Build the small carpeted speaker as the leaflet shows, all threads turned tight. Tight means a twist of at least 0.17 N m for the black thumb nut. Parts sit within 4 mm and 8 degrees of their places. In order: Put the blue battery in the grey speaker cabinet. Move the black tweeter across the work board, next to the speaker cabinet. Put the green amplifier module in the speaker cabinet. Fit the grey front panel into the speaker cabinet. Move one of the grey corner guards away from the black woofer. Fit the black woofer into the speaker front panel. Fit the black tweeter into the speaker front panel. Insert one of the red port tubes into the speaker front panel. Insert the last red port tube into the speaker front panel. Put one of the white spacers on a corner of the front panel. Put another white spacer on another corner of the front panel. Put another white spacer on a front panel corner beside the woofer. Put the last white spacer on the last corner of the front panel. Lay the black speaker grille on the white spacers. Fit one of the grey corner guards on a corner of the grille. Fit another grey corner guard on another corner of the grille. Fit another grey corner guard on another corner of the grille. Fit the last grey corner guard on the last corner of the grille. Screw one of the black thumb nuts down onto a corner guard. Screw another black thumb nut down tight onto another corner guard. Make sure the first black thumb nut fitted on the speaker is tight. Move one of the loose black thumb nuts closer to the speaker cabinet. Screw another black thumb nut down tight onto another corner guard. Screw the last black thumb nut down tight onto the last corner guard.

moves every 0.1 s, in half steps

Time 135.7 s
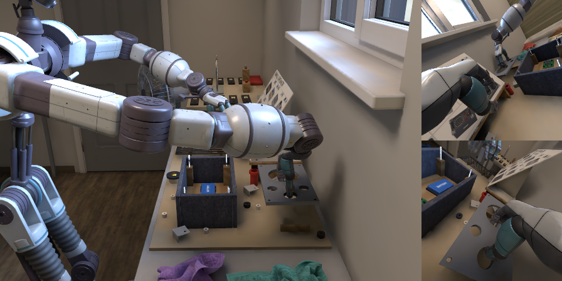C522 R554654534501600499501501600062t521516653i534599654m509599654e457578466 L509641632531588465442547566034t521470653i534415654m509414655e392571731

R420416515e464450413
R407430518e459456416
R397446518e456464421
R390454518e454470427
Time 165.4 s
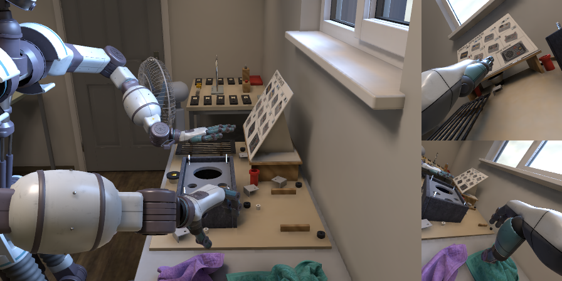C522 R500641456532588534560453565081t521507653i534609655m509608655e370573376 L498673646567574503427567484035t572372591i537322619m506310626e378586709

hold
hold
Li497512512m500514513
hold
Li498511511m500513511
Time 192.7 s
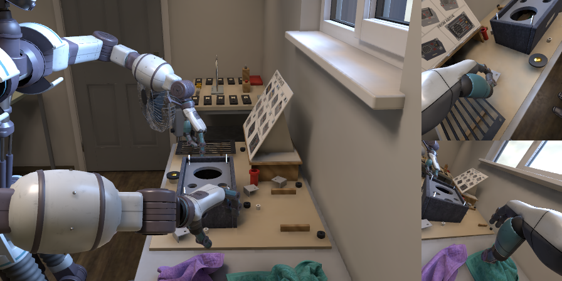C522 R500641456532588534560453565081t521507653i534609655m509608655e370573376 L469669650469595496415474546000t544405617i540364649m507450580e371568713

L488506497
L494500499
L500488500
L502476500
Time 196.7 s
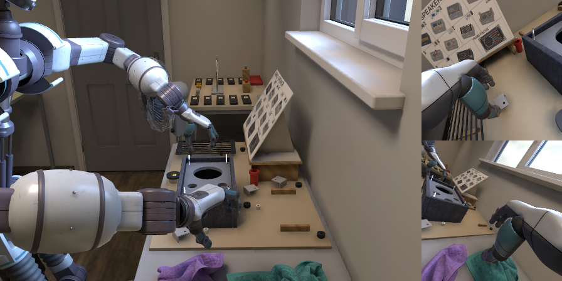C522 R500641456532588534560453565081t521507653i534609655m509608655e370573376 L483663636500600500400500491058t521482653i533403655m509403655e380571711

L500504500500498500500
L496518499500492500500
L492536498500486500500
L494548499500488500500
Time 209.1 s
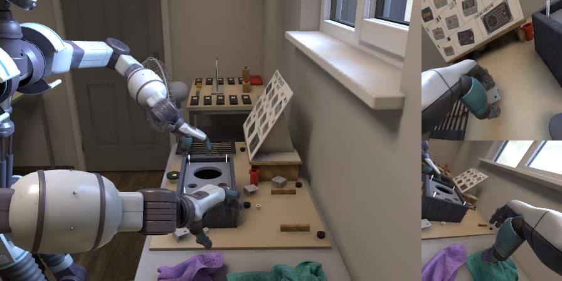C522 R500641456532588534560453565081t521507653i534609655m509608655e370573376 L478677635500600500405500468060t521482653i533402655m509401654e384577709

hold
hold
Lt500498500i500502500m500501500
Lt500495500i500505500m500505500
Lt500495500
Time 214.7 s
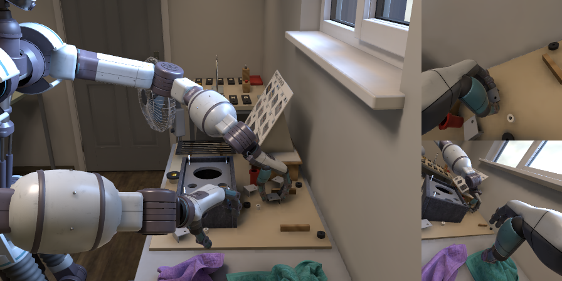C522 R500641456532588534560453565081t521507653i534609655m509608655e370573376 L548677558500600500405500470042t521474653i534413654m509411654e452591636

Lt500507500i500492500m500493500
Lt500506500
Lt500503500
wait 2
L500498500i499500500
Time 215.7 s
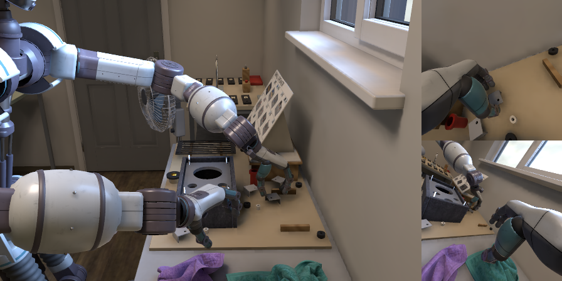C522 R500641456532588534560453565081t521507653i534609655m509608655e370573376 L549671558500600500405500470055t521480653i533405654m509405654e452589637

L500474500e503480505
L500488502
hold
L502496500
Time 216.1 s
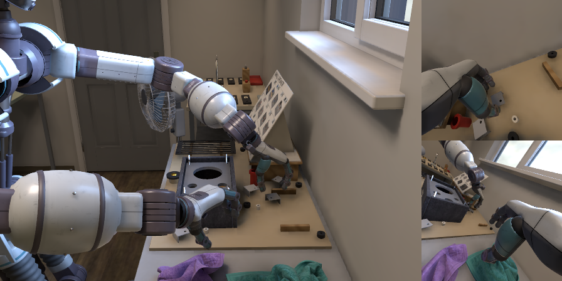C522 R500641456532588534560453565081t521507653i534609655m509608655e370573376 L548668558500600500405500470055t521480653i533405654m509404654e452586638

hold
hold
hold
hold
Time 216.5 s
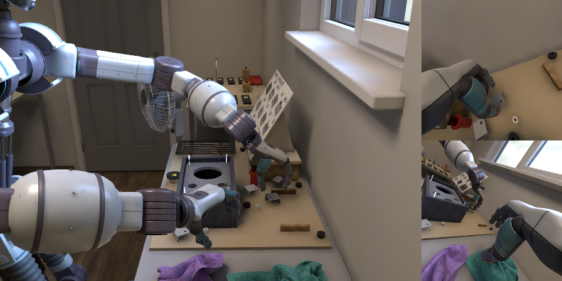C522 R500641456532588534560453565081t521507653i534609655m509608655e370573376 L548667558500600500405500470055t521480653i533405654m509404654e452586638

L488478507t500503500i500496500m500496500
L475450517t500507500i500492500m500493500
L465424526t500510500i500490500m500490500e487460550
L455414530t500511500i500489500m500489500e485452554
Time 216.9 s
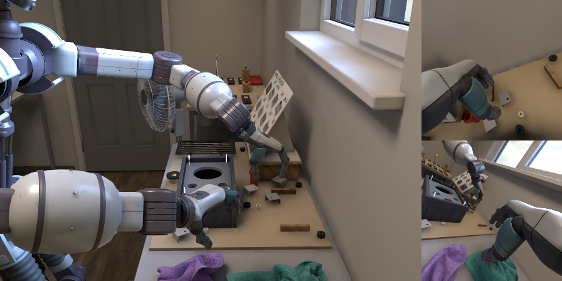C522 R500641456532588534560453565081t521507653i534609655m509608655e370573376 L543656562501600500405501470071t521487653i533396654m509396654e451582644

L453406530t500512500i500489500m500489500e482450557
L452404529t500512500i500489500m500489500e480452555
L453410530t500511500i500489500m500489500e479454550
L458414527t500511500i500490500m500489500e479456542
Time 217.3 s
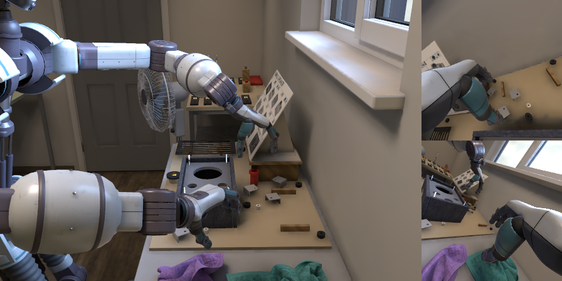C522 R500641456532588534560453565081t521507653i534609655m509608655e370573376 L533637568501600500405501470100t521502653i533381655m509382654e446572656

L468430523t501511499i500494501m500489500e484464533
L475450517i500496500
L485476509i500496500
L498488501t500501500
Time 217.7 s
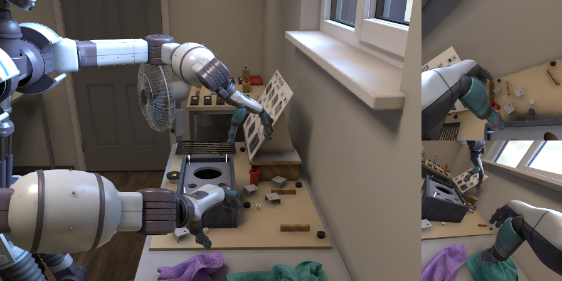C522 R500641456532588534560453565081t521507653i534609655m509608655e370573376 L528627571501600499405501470118t522511652i534373655m509373654e443566662

hold
hold
hold
L498500500
L497506497498502500500
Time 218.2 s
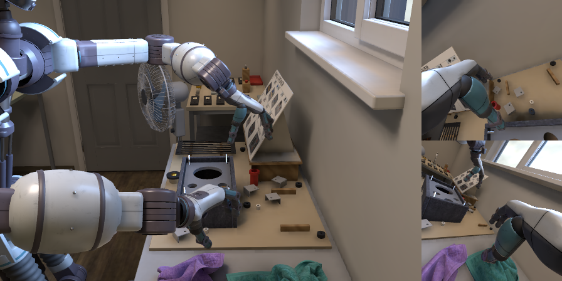C522 R500641456532588534560453565081t521507653i534609655m509608655e370573376 L528627570500600500405500470118t521511653i534374655m509373654e443566662

L494510492496504501500
L491516487493506504500
L488518483490510506500e494504507
L485522478486512505500e491506510
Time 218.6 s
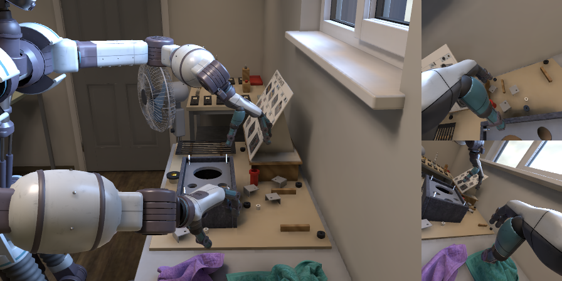C522 R500641456532588534560453565081t521507653i534609655m509608655e370573376 L526631568498600495403496475118t521511653i534374655m509373654e442568663

L480522472484514504500e490510514
L475530469482516506500e488518516
L471530468480516507500e485520517
L469526466475518508500e483518520
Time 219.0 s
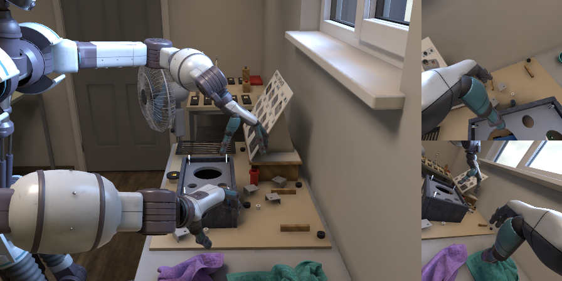C522 R500641456532588534560453565081t521507653i534609655m509608655e370573376 L521636561493598483401490486118t521511653i534374655m509373654e440571666

L463528460471520509500e482522522
L459528459469520509500e480524524
L459522459468518506500e477524525
L457514458464518505500e475524527
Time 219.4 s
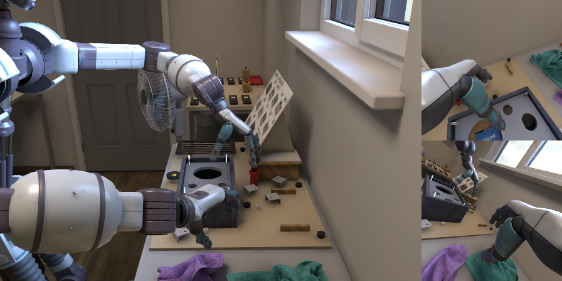C522 R500640456532588534560453565081t521507653i534609655m509608655e370573376 L513641551484592465401484503118t521511653i534374655m509373654e436575670

L452514459459518506500e472530528
L454506462457516506500e470530530
L457496465456512503500e468530529
L461486468452510501500e466530529
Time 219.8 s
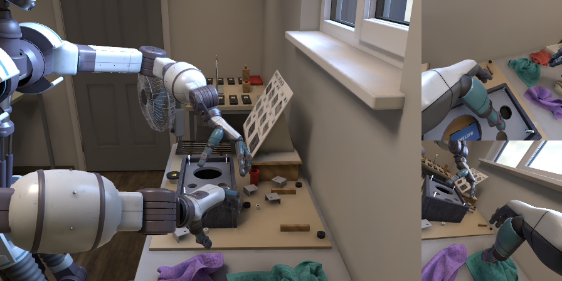C522 R500641456532588534560453565081t521507653i534609655m509608655e370573376 L503642542476578442403485519118t522511653i534374655m509373654e431581675

L462476470451508498500e466530529
L469464476450504496500e464530528
L478454482448498493500e465532526
L487444493447494491500e465532526
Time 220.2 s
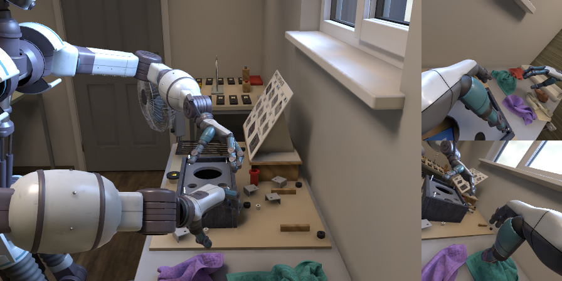C522 R500641456532588534560453565081t521507653i534609655m509608655e370573376 L497633536477555420403497526118t522511653i534374655m509373654e424587681

L494440500447490489500e466534522
L505434514448484487500e464532520
L513430524450478486500e465530518
L519436538452472486500e465530518
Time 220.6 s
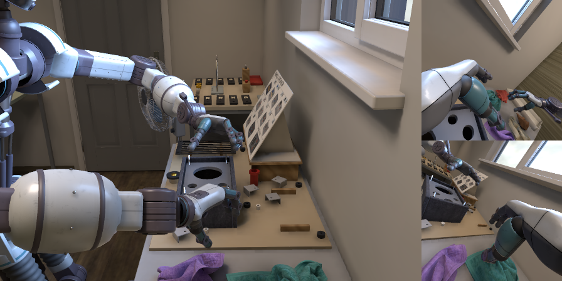C522 R500640456532588534560453565081t521507653i534609655m509608655e370573376 L498619537490525404402514514118t522511653i534374655m509373654e417593686

L528444554456464487500e465530518
L531450567462460488500e463530516
L536462581467454490500
L537474590471452493500
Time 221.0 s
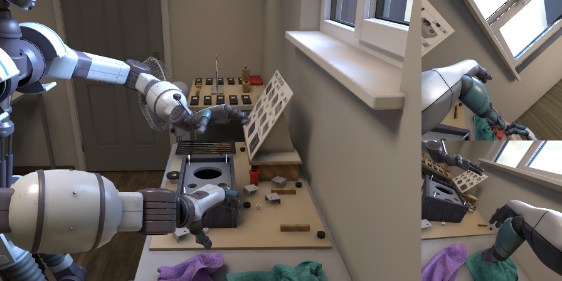C522 R500641456532588534560453565081t521507653i534609655m509608655e370573376 L506607551519498402405523481118t522511653i534374655m509373654e409598689

L536488597476450496500
L532498605480448499500
L525508607485446502500
L518520610490446506500
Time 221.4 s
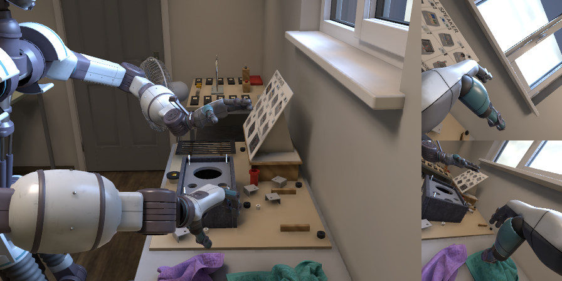C522 R500641456532588534560453565081t521507653i534609655m509608655e370573376 L514606573553485416419519445118t522511653i534374655m509373654e402602693

L514526611494448507500
L506532607496450509500
L500538601499452512500
L494540598501454515500
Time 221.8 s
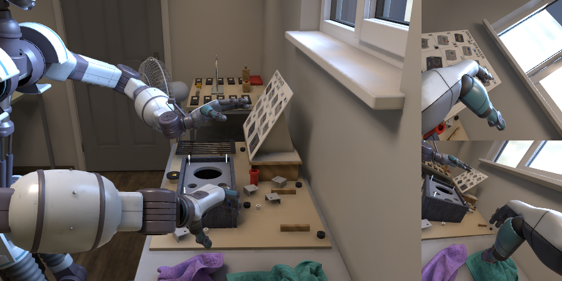C522 R500641456532588534560453565081t521507653i534609655m509608655e370573376 L516612597580488441442513420118t522511653i534374655m509373654e395604695

L488542590502458515500
L484542582504462516500
L482540574504464516500
L481536567504468516500
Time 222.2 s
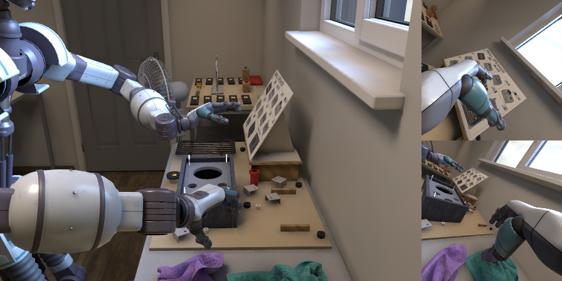C522 R500641456532588534560453565081t521507653i534609655m509608655e370573376 L513621616594499465465510407118t522511653i534374655m509373654e391605697

L480534557504472516500
L480528549505476514500
L482524539505480512500
L484518531504486509500
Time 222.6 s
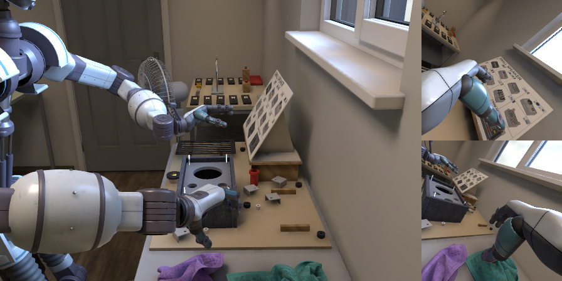C522 R500641456532588534560453565081t521507653i534609655m509608655e370573376 L509628627598509482481511403118t522511653i534374655m509373654e388606698

L488514522502490507500
L492510515501492504500
L496506507
L500502502501498502500
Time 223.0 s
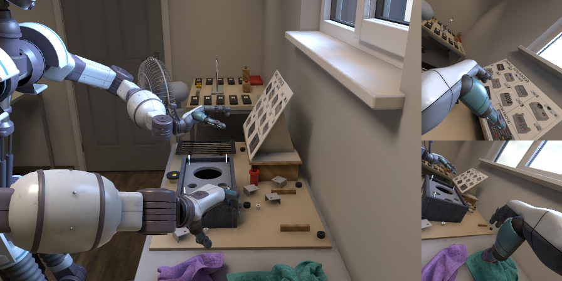C522 R500641456532588534560453565081t521507653i534609655m509608655e370573376 L507630631598513487485512402118t522511653i534374655m509373654e387606699

hold
L500498500500500500500
hold
L504514501498500501500
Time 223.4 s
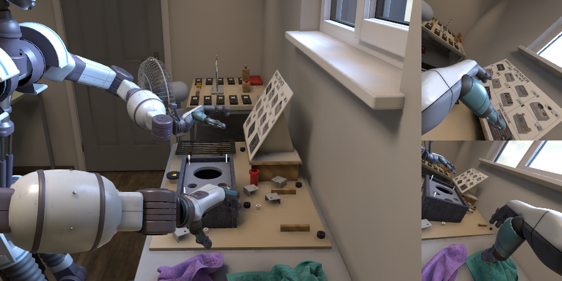C522 R500641456532588534560453565081t521507653i534609655m509608655e370573376 L507631631598513487486512402118t522511653i534374655m509373654e387606699

L510542500497500505500
L517566498496500507500
L521578499496500509500
L523582499495500511500
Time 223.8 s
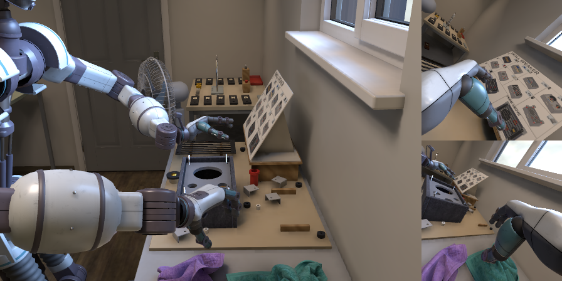C522 R500641456532588534560453565081t521507653i534609655m509608655e370573376 L511645631597518487485508401118t522511653i534374655m509373654e388611696

L521582499493500511500
L521582499493500511500e513526481
L521582499495500511500e514524479
L519574499496500509500e511524480
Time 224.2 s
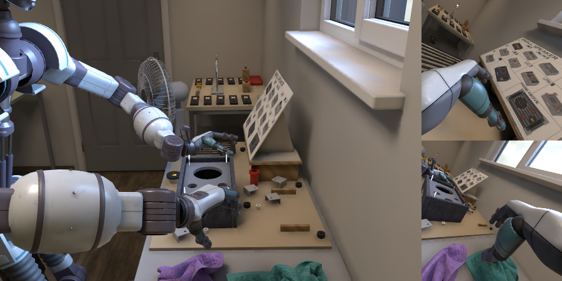C522 R500641456532588534560453565081t521507653i534609655m509608655e370573376 L515663631596525486485502401118t522511653i534374655m509373654e391617691

L515560499496500507500e508520483
L508544500496500507500
L504518499
L502504499
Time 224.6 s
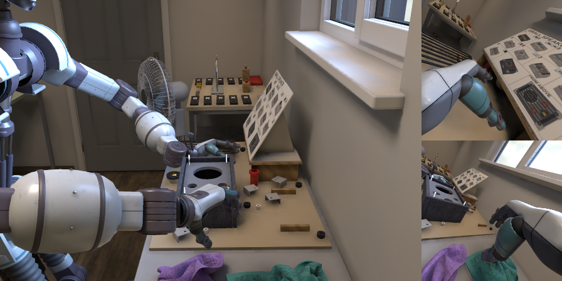C522 R500640456532588534560453565081t521507653i534609655m509608655e370573376 L517670631595527485485500401118t522511653i534374655m509373654e392620689

hold
hold
hold
L524508510501492502500
L547516518501484502500
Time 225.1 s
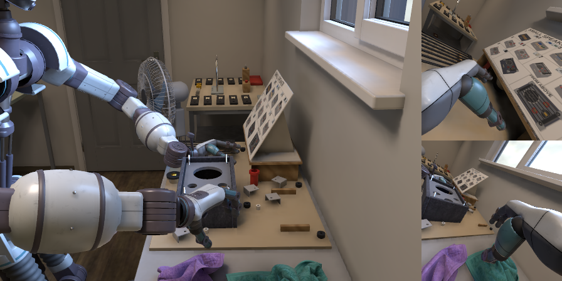C522 R500641456532588534560453565081t521507653i534609655m509608655e370573376 L519671632595528487487500401118t522511653i534374655m509373654e393621687

L559520521501480502500
L561522521503480503500e544522455
L558518523504480501500e539526452
L554514524502480499500e524542446
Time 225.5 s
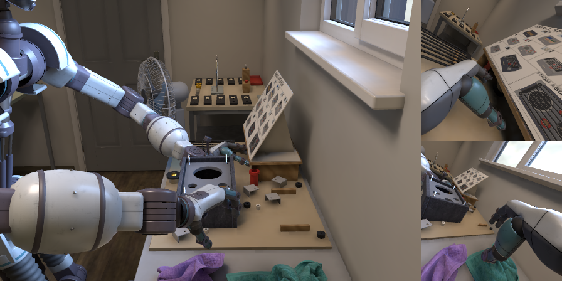C522 R500641456532588534560453565081t521507653i534609655m509608655e370573376 L531675637596529501501502400118t522511653i534374655m509373654e401626678

L546516524501480496500e513552441
L543514525500478494500e513552439
L541510527498480491500e513548439
L541508527499482489500e513542441
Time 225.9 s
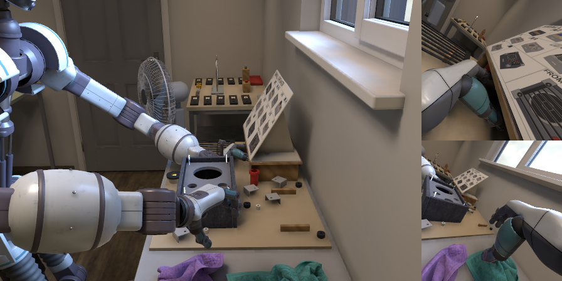C522 R500641456532588534560453565081t521507653i534609655m509608655e370573376 L541678643596526515515501401118t522511653i534374655m509373654e404637666

L537504526499486489500
L533504525499492489500
L531502526500504492500
L529504526499512496500
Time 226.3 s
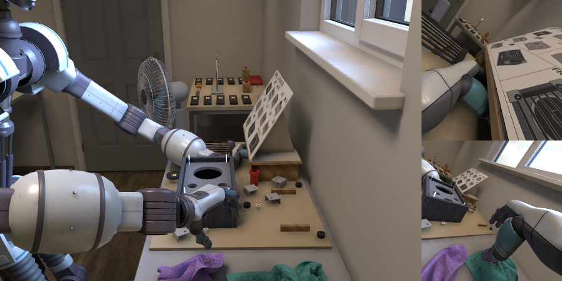C522 R500641456532588534560453565081t521507653i534609655m509608655e370573376 L549678649596519519520499402118t522511653i534374655m509373654e407640659

L523504524500518498500
L502502500502500499500t500499500m500501500
L502502500
hold
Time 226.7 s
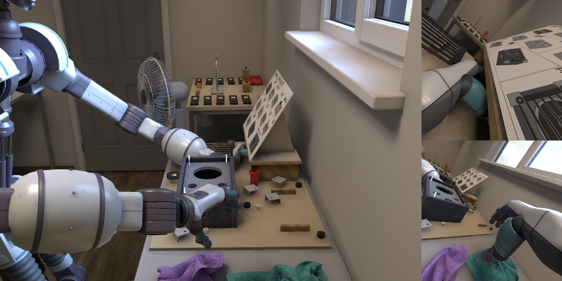C522 R500641456532588534560453565081t521507653i534609655m509608655e370573376 L549678649596519519519499402116t522510653i534374655m509373654e407639660

hold
hold
L503500503500506500500
L507500506502510500500
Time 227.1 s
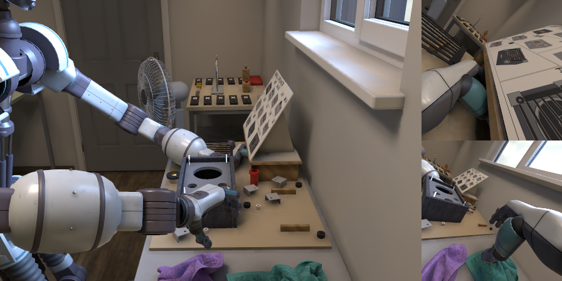C522 R500641456532588534560453565081t521507653i534609655m509608655e370573376 L549678649597519517518499402116t522510653i534374655m509373654e407639660

L508502508501510502500
L509502506501510502500
L511502507501512502500
L511502507501512502500
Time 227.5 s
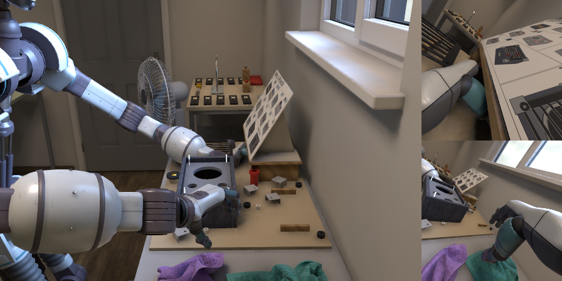C522 R500641456532588534560453565081t521507653i534609655m509608655e370573376 L551679651597521510510500401116t522510653i534374655m509373654e406637663

L510502509502512500500
L510502509502512500500
L512502511501512502500
L513502514501512502500
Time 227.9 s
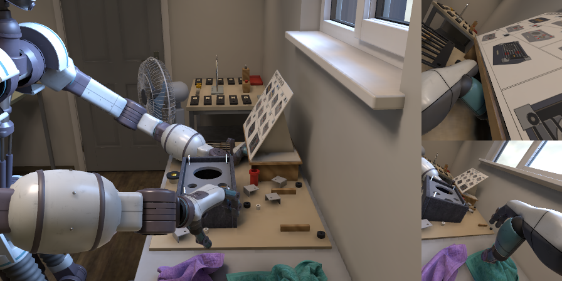C522 R500641456532588534560453565081t521507653i534609655m509608655e370573376 L554679652597522502502501400116t522510653i534374655m509373654e405635666

L513502514502512500500
L510502509502512500500
L507500506
hold
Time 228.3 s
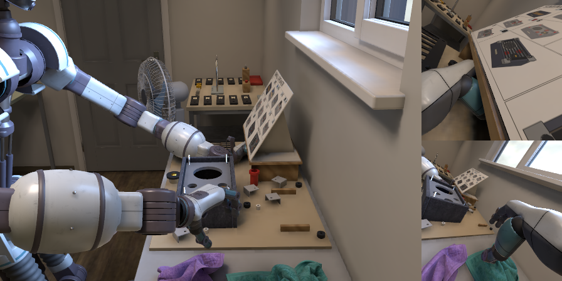C522 R500641456532588534560453565081t521507653i534609655m509608655e370573376 L556679654597523496495502400116t522510653i534374655m509373654e405634669

hold
hold
Lt500494501i500502500m500504500
Lt500493501i500503500m500505500
Lt500494500i500502499m500505500
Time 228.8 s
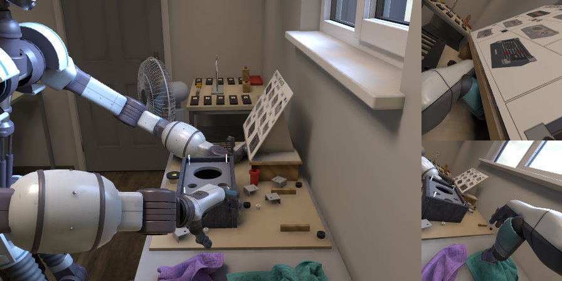C522 R500641456532588534560453565081t521507653i534609655m509608655e370573376 L556679654597523496495502400107t522505654i533379656m509377654e405634669

Lt500496499i501498498m500505500
Lt499496500i501496498m500505500
Lt499495500i501495498m500505500
Lt500494500i500491497m500505500
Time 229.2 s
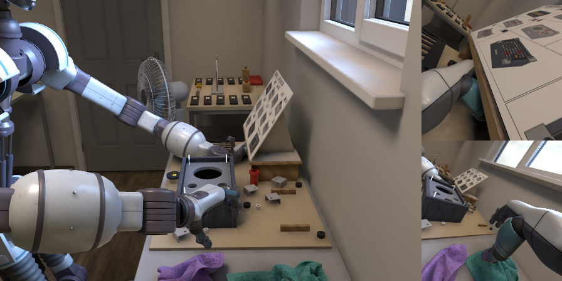C522 R500641456532588534560453565081t521507653i534609655m509608655e370573376 L556679654597523496495502400097t521500653i533382657m509383654e405634669

Lm500505500
Lt500495500m500505500
Lt500495500m500505500
Lt500495500i501494498m500505500
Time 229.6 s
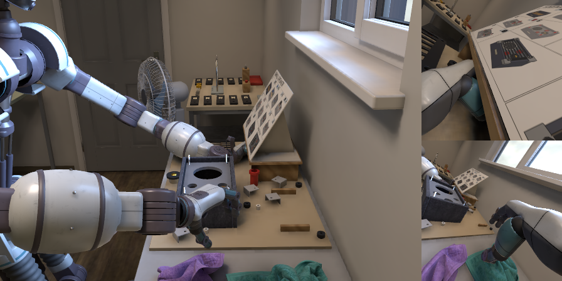C522 R500641456532588534560453565081t521507653i534609655m509608655e370573376 L556679654597523495495502400089t521493653i533378656m509389654e405634669

Lt500495500m500505500
Lt500496500m500505500
Lt500496500m500505500
Lt500496500m500505500
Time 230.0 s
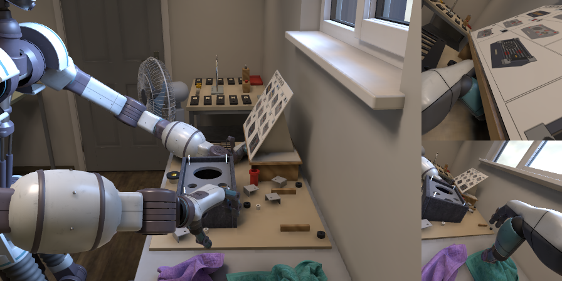C522 R500641456532588534560453565081t521507653i534609655m509608655e370573376 L556679654597523496495502400081t522488653i533377656m509395654e405634669

Lt500496500m500505500
Lt500496500m500505500
Lm500505500
Lt500497500m500505500
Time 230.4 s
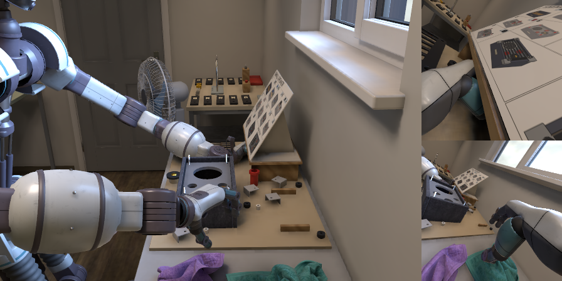C522 R500641456532588534560453565081t521507653i534609655m509608655e370573376 L556679654597523495495502400074t522484653i533377656m509401654e405634669

Lt500502500m500505500
Lm500505500
Lt500501500m501500500
Lt500491500i500499500m500503499
Lt501482498i500504501m500507498
Lt501477497i500507502m499511497
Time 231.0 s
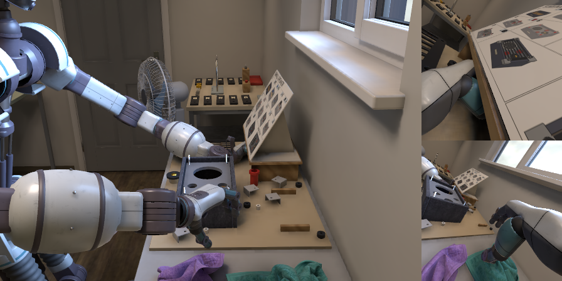C522 R500641456532588534560453565081t521507653i534609655m509608655e370573376 L556679654597523495495502400070t522482653i533378656m509405654e405634669

hold
Lt501479497i500506501m499514497
Li500502500
Li500499499m500515496
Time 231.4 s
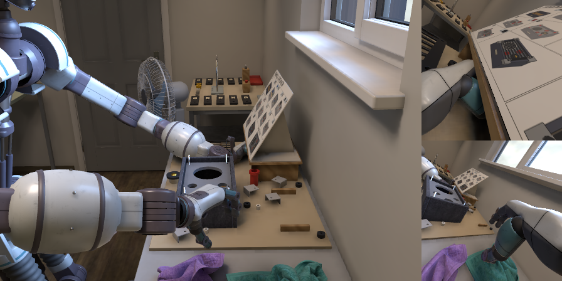C522 R500641456532588534560453565081t521507653i534609655m509608655e370573376 L556679654597523496495502400063t521480653i532388658m509404654e405634669

Lt501479497i501497499
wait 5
L492498490497500497500
L483496479493498496500e493502504
L477496469493500496500e490502506
